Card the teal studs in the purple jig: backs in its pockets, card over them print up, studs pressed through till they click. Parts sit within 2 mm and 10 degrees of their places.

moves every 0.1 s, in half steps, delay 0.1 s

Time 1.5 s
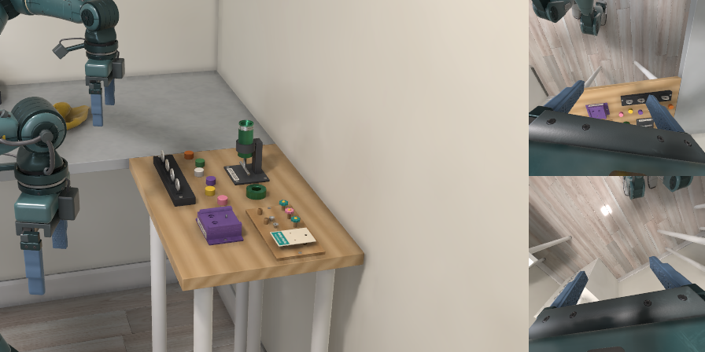C527 R433671513501600501505499600110e366621479 L422686686499600500504500600110e361635729

hold
B505500500
B517501500
B533503500
B547504500
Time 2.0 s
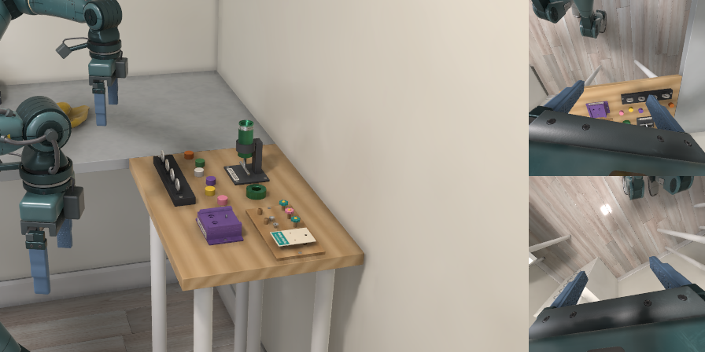C527 R438670513501600501505499600110e372621480 L428686686500600500504500600110e367635729

B555504500
B554504500
B547504500
B534503500
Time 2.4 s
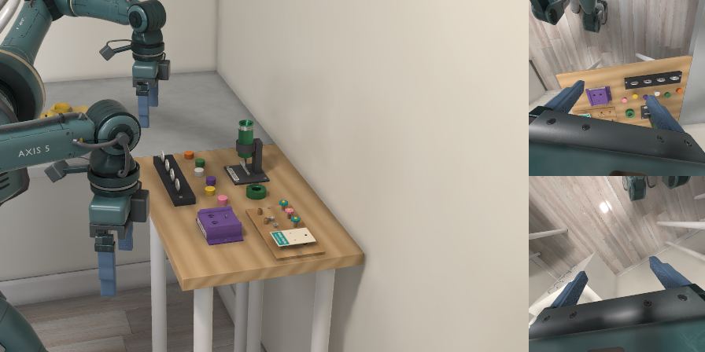C527 R461671514501600501505499600110e394621480 L451686687499600500504500600110e389635730

B518501500
hold
hold
hold
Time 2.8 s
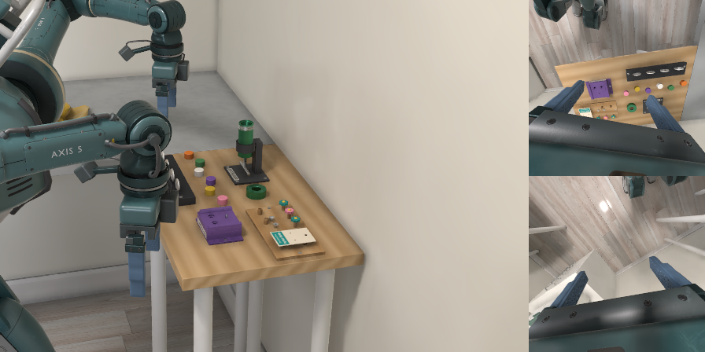C527 R466671514501600501505499600110e399621481 L455686687499600500504500600110e394635730

hold
hold
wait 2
L502500501
L503502506498496499500
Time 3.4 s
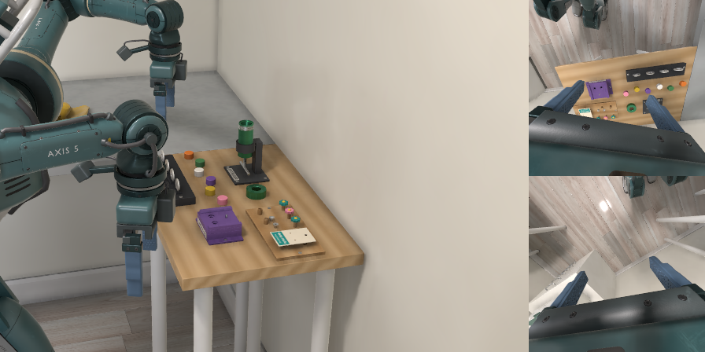C527 R465671514501600501505499600110e399621481 L455686687499600500504500600110e394635730

L506504513495488497500
L513506522492480498500e490520508
L518508529490476497500e490526508
L522514534488470497500e487538513
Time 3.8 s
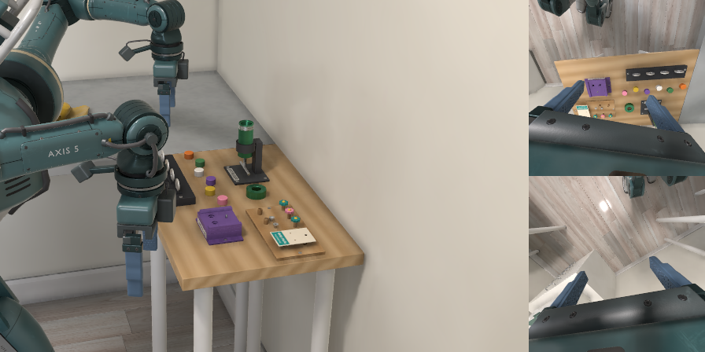C527 R465671514501600501505499600110e399621481 L457687690501600497496503600110e393638732

L524522538484464495500e492552514
L528528542483460497500
L532538540479458499500
L537546536480458502500e511570509
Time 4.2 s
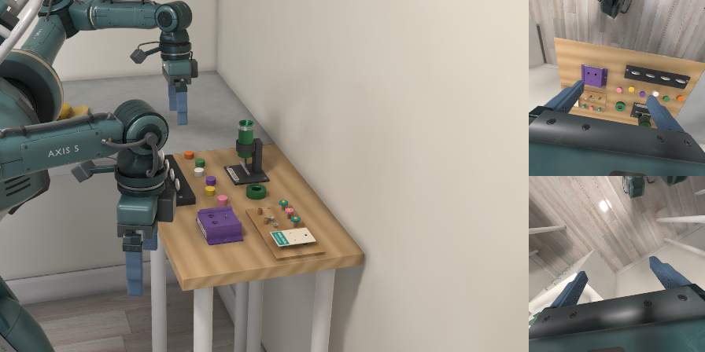C527 R465671514501600501505499600110e399621481 L462691697505599487472514595110e391648734

L542556527479458504500e522574506
Re500504500 L548564517479460508500e532576500
L553568506482462510500
L562572490485466514500e558568488
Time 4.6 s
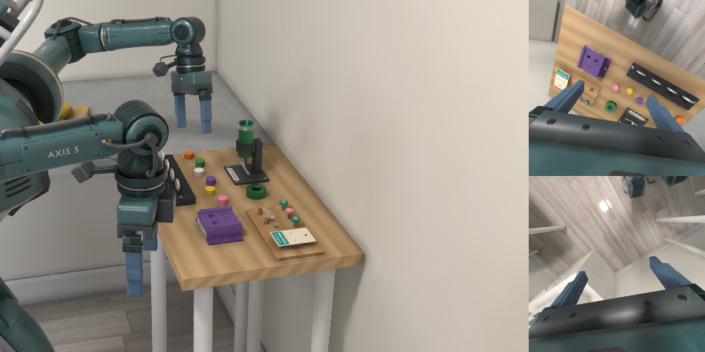C527 R465671514501600501505499600110e399622481 L471703703507596472443527577110e397667735

L564576478488470516500e568566480
L565566469494474515500e573548476
L566560460498476515500e578538470
L569550455505480515500e583522466
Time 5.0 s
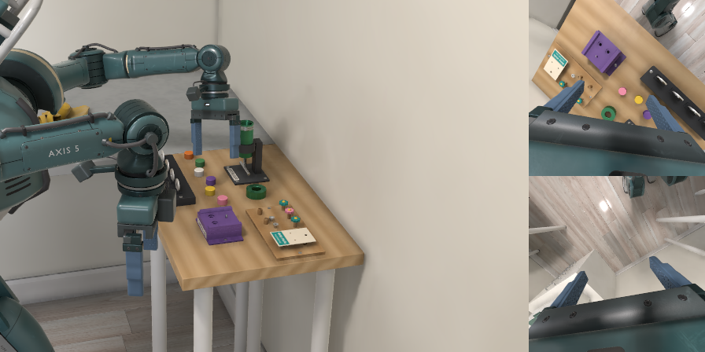C527 R466671514501600501505499600110e399622480 L483717699504594467426525563110e408677731

L568540452511484513500e586508460
L564528454514486511500e580498459
L562518458518488508500e575490456
L558510465520488505500e569482457
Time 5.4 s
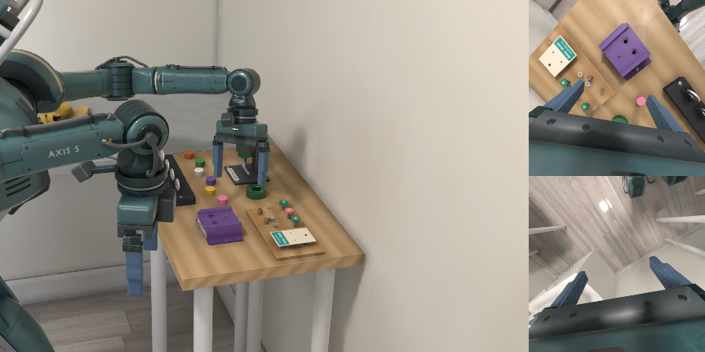C527 R466671514501600501505499600110e399622480 L499726688498597475416512553110e430679720

L553500473522490502500e557472462
L546492481522490499500e548472466
L541486485520492498500e544476465
L535486488517492499500e533474471
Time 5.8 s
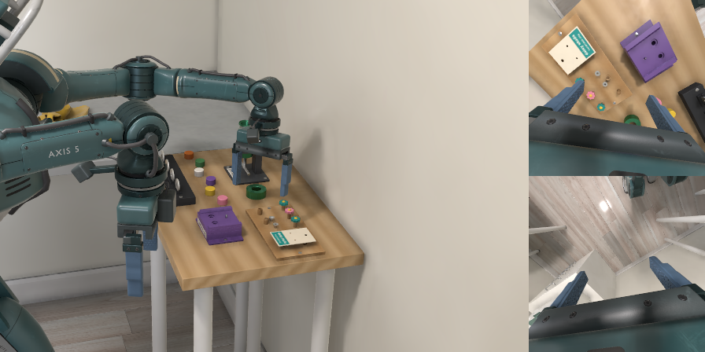C527 R466671514501600501505499600110e399622480 L508726684498599488413504549110e439674714

L527488493515494498500
L520490498511496497500
L510494499505498499500
hold
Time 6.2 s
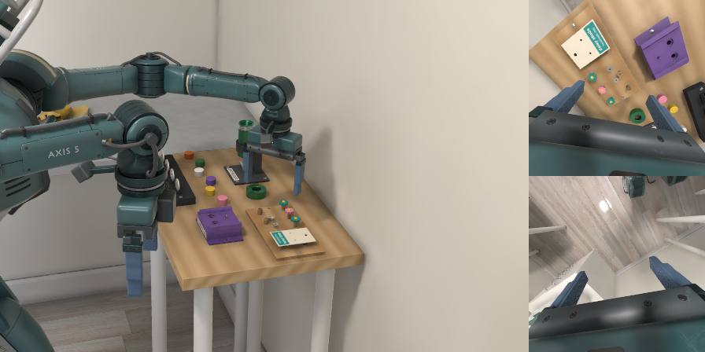C527 R466671514501600501505499600110e399622480 L515723682500600500411500545110e445670708

L500500500
hold
hold
L500518500500500500460
L499536502500500500460
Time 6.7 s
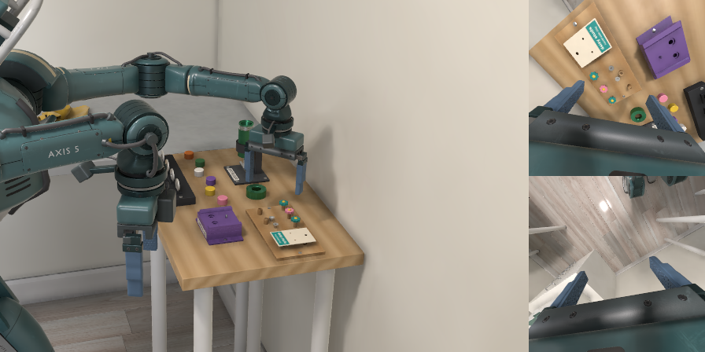C527 R466671514501600501505499600110e399622480 L515723682500600500410500545110e445670708

L499544502500500500460
L499538502501500498460
L500530500501500498460
L500522500500500500460
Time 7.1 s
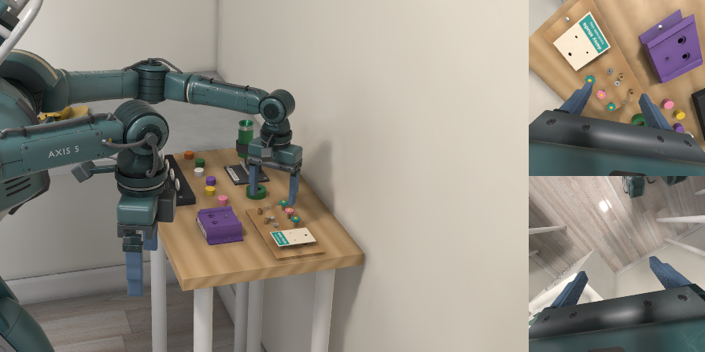C527 R466671514501600501505499600110e399622480 L515732682500600500411500545074e444674708

L500512500500500500460e500498500
L500504500500500500460
L502500501500500500461
L500500500
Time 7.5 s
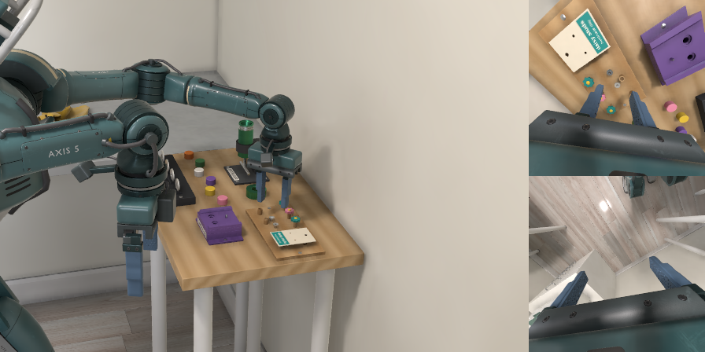C527 R465671514501600501505499600110e399622480 L515733682500600500411500545038e444674708

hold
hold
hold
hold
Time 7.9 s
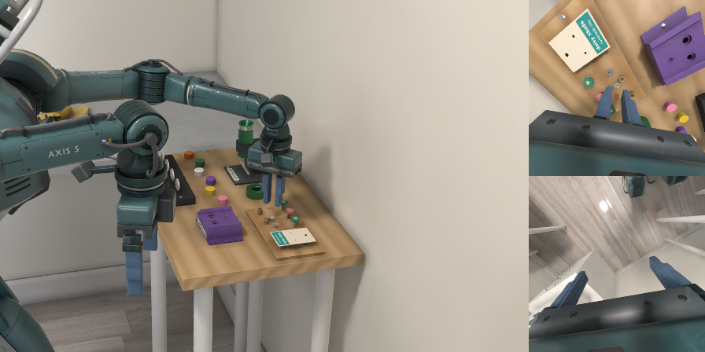C527 R466671514501600501505499600110e399622480 L515733682500600500411500545017e445674708

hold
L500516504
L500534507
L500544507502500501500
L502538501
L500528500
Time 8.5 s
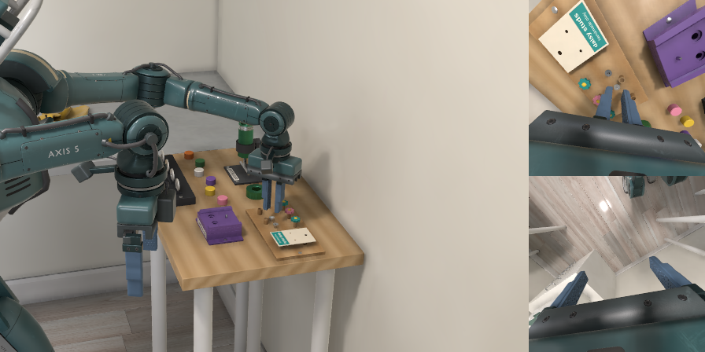C527 R466671514501600501505499600110e399622480 L515739683500600501411500545017e444676708

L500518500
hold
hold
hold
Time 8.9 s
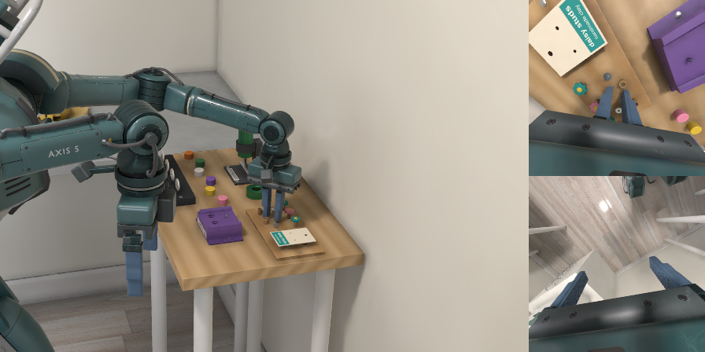C527 R466671514501600501505499600110e399622480 L515743683500600501411499545017e445678707

L500486500
L500474500
L501466503500496500500
L500470504500492500500
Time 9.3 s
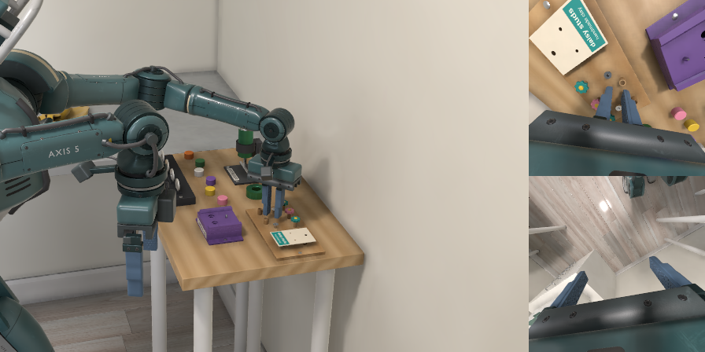C527 R466671514501600501505499600110e399622480 L515740683500600501410499545017e444676707

L500484507500492500500
L501500505500494500500
L500506504
hold
